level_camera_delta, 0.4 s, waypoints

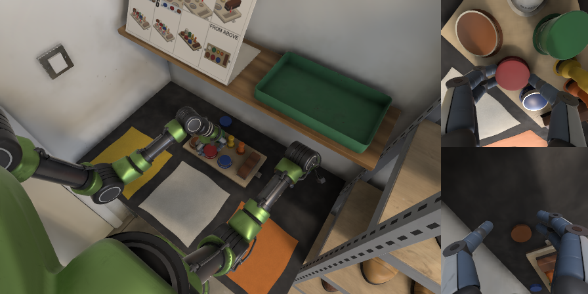R 311 919 436, 0 100 0, -85 0 -53, 73, tips 0 -46 145, 12 45 146, -12 44 146. L -27 952 572, 1 100 0, 98 -1 20, 48, tips 0 31 144, 12 -35 146, -12 -34 146. Base. Camera 991, 1 85 52, 100 -1 0

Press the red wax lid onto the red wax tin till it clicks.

R500501501500500500501t500500500i500500500m500500500 L499510500500500500485t500476493i500521496m500520496 B500500500
